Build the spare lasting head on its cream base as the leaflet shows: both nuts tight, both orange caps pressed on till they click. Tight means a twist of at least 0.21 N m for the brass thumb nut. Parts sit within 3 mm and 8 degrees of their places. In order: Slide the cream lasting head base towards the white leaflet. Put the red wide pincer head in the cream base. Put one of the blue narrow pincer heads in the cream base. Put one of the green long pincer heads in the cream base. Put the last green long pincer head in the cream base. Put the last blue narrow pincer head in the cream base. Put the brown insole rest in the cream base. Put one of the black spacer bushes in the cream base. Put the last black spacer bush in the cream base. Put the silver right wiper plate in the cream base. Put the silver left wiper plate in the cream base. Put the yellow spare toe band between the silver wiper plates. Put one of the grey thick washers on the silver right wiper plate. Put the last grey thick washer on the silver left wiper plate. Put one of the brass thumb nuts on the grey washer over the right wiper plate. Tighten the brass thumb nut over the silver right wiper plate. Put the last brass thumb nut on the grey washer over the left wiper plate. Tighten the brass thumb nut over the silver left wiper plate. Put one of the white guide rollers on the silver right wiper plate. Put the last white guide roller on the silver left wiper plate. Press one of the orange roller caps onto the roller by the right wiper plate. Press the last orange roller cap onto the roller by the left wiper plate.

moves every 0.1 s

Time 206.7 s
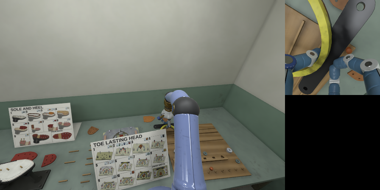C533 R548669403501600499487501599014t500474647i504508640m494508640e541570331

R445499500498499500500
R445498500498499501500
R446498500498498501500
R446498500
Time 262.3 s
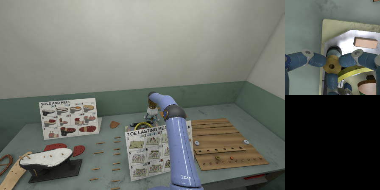C533 R523676424503599511478511403024t500480631i517510631m482510631e536587342

R501502499503500499500
R500504500
R501505500
R500505500
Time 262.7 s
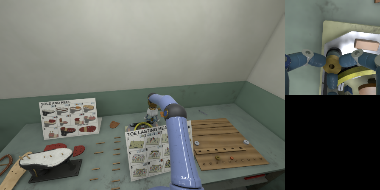C533 R523678423504599513478514403024t500480631i517510631m482510631e536586341

R500505500
R500500500
R500499500
hold
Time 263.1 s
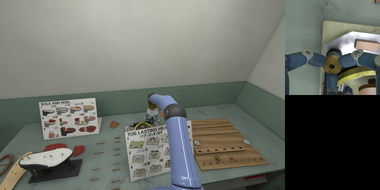C533 R523678423504599513478514403024t500480631i517510631m482510631e537586341

hold
Ri494496496m508497495
hold
hold
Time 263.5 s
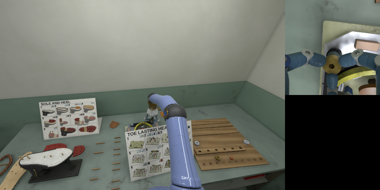C533 R523678423504599513478514403024t500480631i517510631m482510631e536586341

R500497500499500500500
R500493500498500501500
R499493500495500502500
R499496500492500502500
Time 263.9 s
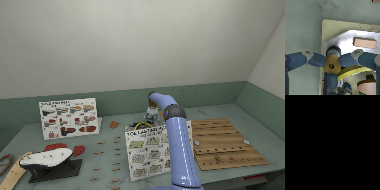C533 R523676423503599510478510403024t500480631i517510631m482510631e537587342

R499499500492500502500
R499500500493500502500
hold
hold
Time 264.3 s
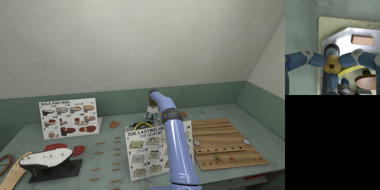C533 R523676423500600500478500402024t500480631i517509631m482510631e535595344

hold
R500500500499500500500
R500501500
hold
hold
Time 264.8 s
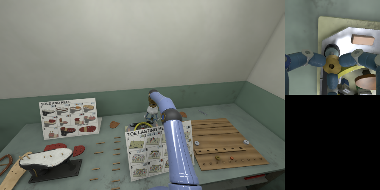C533 R522676423500600499478499402024t500480631i517509631m482510631e535596345

hold
hold
R500499500501500500500
hold
hold
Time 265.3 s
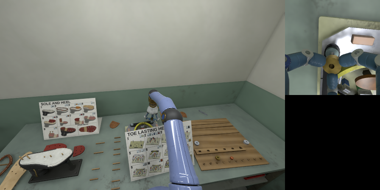C533 R522676423500600500478500402024t500480631i517509631m482510631e535595345

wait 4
Rt500505498i493498497
hold
R500500500499499500500
hold
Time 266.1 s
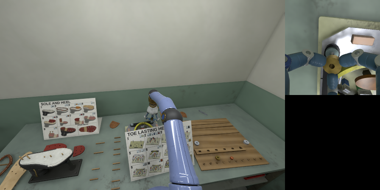C533 R523676423500600500478500402024t500481632i517510631m482510631e535596345

R500500500500500500500
hold
hold
hold
hold
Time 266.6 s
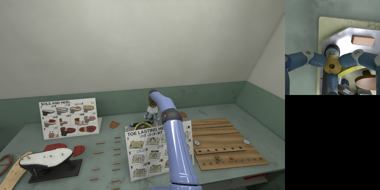C533 R523676423500600500478500402024t500481632i517510631m482510631e535596345

hold
hold
hold
hold
R500499499500501500500
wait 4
R500500500
hold
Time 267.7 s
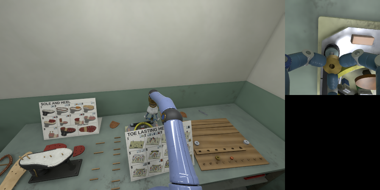C533 R522676423500600500478500403024t500481632i517510631m482510631e535596345

hold
hold
R500500500502499500500
R501500500505500499500
R501499500509500497500
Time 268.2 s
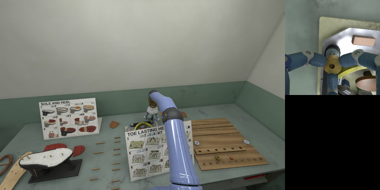C533 R523676423501600503478503402024t500481632i517510631m482510631e536593344

R501499500513500495500
R500500499513500495500
R500500499510500497500
R500501500506500498500
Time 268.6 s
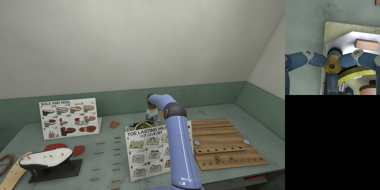C533 R523676424506598518479519404024t500481632i517510631m482510631e536582339

R500503500503500499500
R500504500
R501505499
R501505500
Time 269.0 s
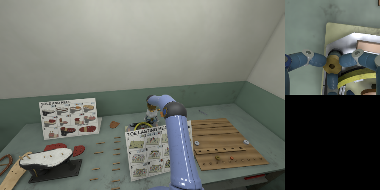C533 R523678424507597522479523405024t500481632i517510631m482510631e535581339

R500499500
hold
hold
hold
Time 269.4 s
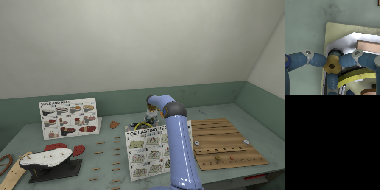C533 R523678424507597522479523405024t500481632i517510631m482510631e535581339

hold
hold
R501496500498500501500
R501494500495500502500t500505496i494496496m508496496
R500495500490500503500
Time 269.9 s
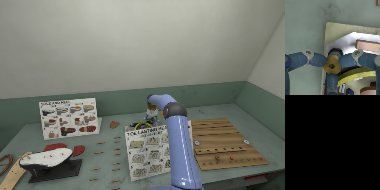C533 R523677424507598520479521405024t500481632i517510631m482510631e536582339

R499497500487500504500
R499499500487500504500
R500500500490500504500
R500500500495500502500
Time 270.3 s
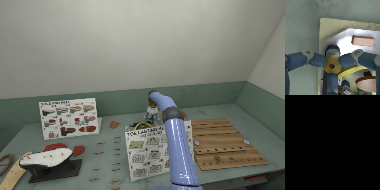C533 R523676423501600502478502402024t500480632i517510631m482510631e536594344

R500500500498500501500
hold
hold
hold
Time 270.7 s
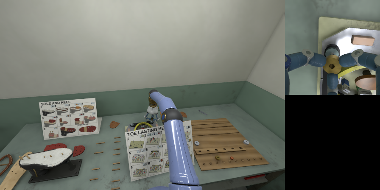C533 R523676423500600500478500402024t500480632i517510631m482510631e536596345

R500500499503500499500
R500500499507500498500
R501500499511500496500
R501500499513500496500
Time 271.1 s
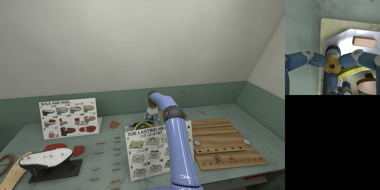C533 R523676423503600509478509403024t500480632i517510631m482510631e536588342

R500499500511500497500
R500499499508500498500
R500502499
R500504500
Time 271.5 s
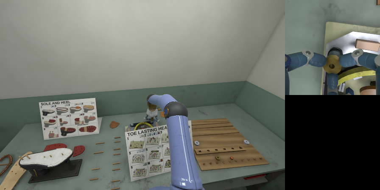C533 R523677423506598521479521405024t500480632i517510631m482510631e536581339

R500505500
R500505500
R500505499
R501506500
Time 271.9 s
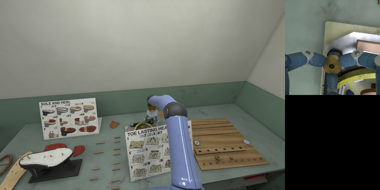C533 R523679423506598520479521405024t500480632i517510631m482510631e536582339

R501505500
R501504500
R501503500
R501499500
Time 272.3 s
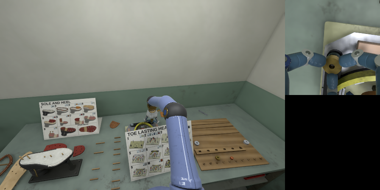C533 R523680424506598521479521405024t500480631i517510631m482510631e536583340

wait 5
Rt500503498i497497498m505498498
Rt500501500i499499500m501499500
Rt500499500i501500500m499500500
R501500500t500498500i501501500m499501500
R501500500t500497500i502501500m498501500
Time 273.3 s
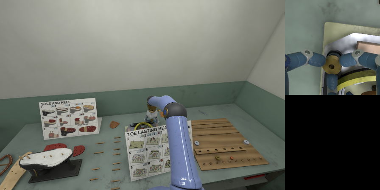C533 R523680424506598520479521405027t500479631i518510632m480511632e536583340

Rt500497500i503502500m498501500
Rt500497500i503502500m497502500
hold
Rt500498500
Ri502501500
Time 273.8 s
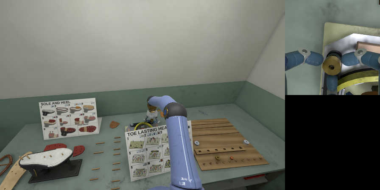C533 R523680424506598520479521405033t500476631i521512632m477512632e536583340

R500500500499500500500t500498501i502501501m500500501
R500500501494500501500
R500500501488500503500
R499500502485500504500
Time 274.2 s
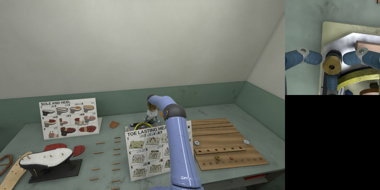C533 R523680424505599515479516404036t500474632i522513632m477513632e536588342

R500500501487498504500m500501500
R499500500493493503500
R500500500497489501500
R500499500500492500500
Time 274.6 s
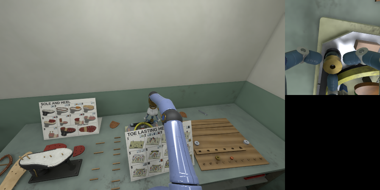C533 R523680423500600500487500401037t500474632i522513632m477513633e536598345

hold
hold
Rt500504500i497498500m503498500
Rt500510500i492495500m508495500
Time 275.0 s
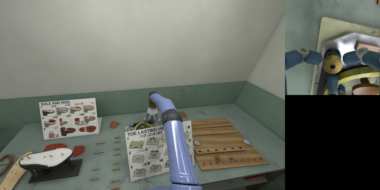C533 R523680423500600501489501401036t500474632i522513633m477513633e536598345

Rt500501499i498499499m502499499
Rt500499500i499500500m501499500
Rt500498500i499499500m501499499
Rt500503499i494496498m506496497
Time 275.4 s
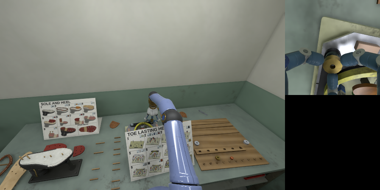C533 R523680423500600501489501401029t500477632i519511632m480511633e536598345

Rt500507497i490494495m510494495
Rt500508496i489494493m512493493
hold
hold
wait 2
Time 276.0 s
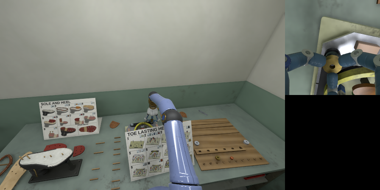C533 R523680423500600501489501401024t500480631i517509632m482510632e536598345

R500500500499523500500
R500500500499546500500
R500500500500558500500
R500500501500559499500
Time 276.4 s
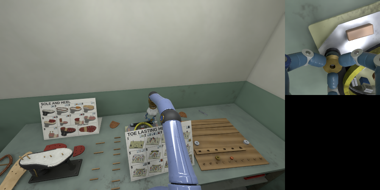C533 R523680423500600500433500426024t500480631i517509632m483510632e534597345

R500500501499559499500
R500500501500559500500i489495493
R501500501500559500500i488495493
R501500501500558500500
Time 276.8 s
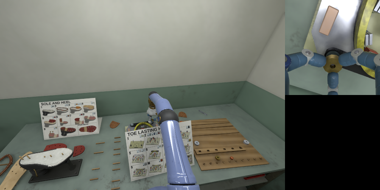C533 R523680423500600499400500501024t500480631i518509632m483511632e531598345

R501500501500558500500
R501500501500559500500
R501500502499559499500
R501500502499559499500
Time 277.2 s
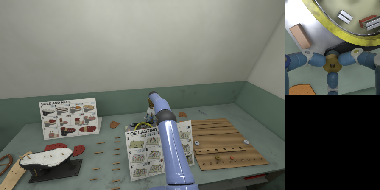C533 R522680423500600499433501574024t500480632i518508632m484510632e529598345

R501500501500559500500i487497492m509494494
R502500501501559500500
R502500501500559499500
R502500501500560499500
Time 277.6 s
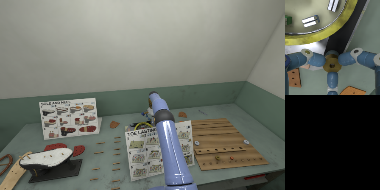C533 R522680423500600500499500600024t500480632i518508632m484510632e527598345

R502500501500560500500
R502500501500559500500
R502500501500558500500
R501500501500559499500i487499493m509495495
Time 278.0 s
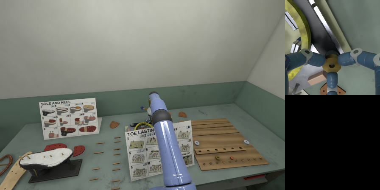C533 R522680424499600500581501559024t500479632i517508632m483509632e524597345

R501500501500559499500
R501500501500559500500
R501500500500559500500
R501500500500560500500
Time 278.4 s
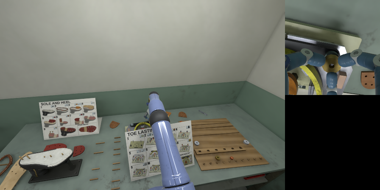C533 R522680423499600501598501480024t500479632i516509632m482509632e521598344

R501500501500560499500
R501500501500559499500
R501500501500559500500
R501501500500555500500
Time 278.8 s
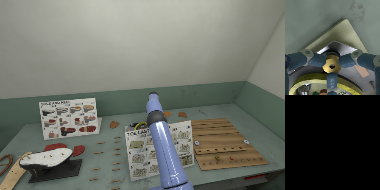C533 R523680424500600501550501413024t500480632i515510632m482510632e518599344

R501501500500535500500t500505497i490496494m511495493
R500500501500514500500
hold
Rm512494493
R500500500500500500500
hold
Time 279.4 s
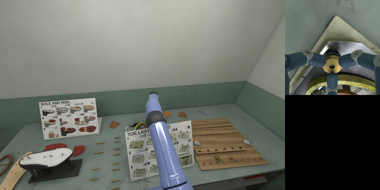C533 R523680423500600501530501405024t500480631i516510632m482510632e517599344

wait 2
Rt500504498i491496495m510495494
Rt500502499i496498498m505498498
Rt500499500i501500500m500500501
Ri501501500m499501500
Rt500498500i502501500m498501500
Rt500497500i502502500m498501499
Rt500495500i504503500m496502500
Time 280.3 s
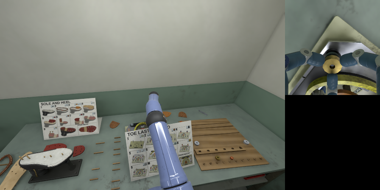C533 R523680423500600501530501405029t500477632i518511632m479512633e517599344

Ri505503500
Rt500497501m498501500
hold
R500500500500498500500
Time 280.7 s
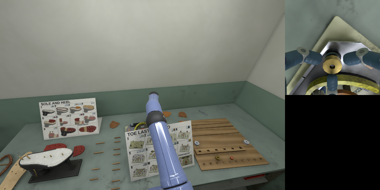C533 R523680423500600501530501405037t500474633i522514632m477513633e517599344

R500500500500481500500i501499500
R500500501500459500500
R500500501500445500500
R500500500500442500500
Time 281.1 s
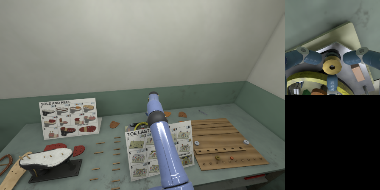C533 R523681424500600500578500437037t500473633i523513632m477513633e519599344

R500499500501442501500
R499499500501441501500
R500500499500442500500
R500500499500441500500
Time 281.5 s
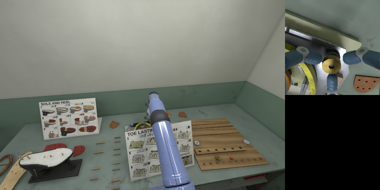C533 R522680424500600501600500506037t500473633i523513632m477513633e522598344

R500500499500441500500
R500500500500443501500
R499500500500442501500
R500500500500442500500
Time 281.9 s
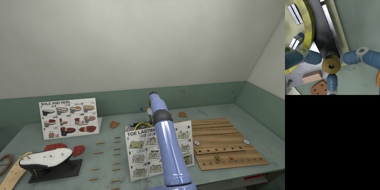C533 R522681424499600500562500578037t500473633i523513632m477513633e525598345

R500499499500442500500
R500499499500442500500
R501500500500441501500
R501500500500442501500
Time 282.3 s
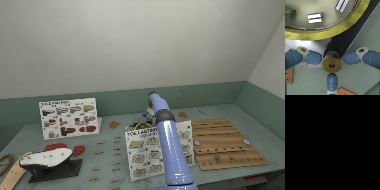C533 R522681424499600499473500596037t500473633i523513632m477513633e527598345

R501500500500441500500
R500499499500441500500
R500500499500442500500
R500500500500442501500
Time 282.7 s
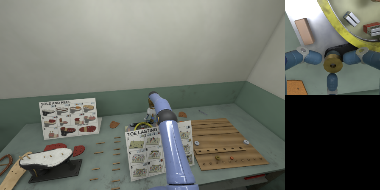C533 R523680423500600499415501553037t500473633i523513632m477513633e530598345

R500500500500442501500
R500500500500443500500
R500500500501442500500
R500500500501442501500
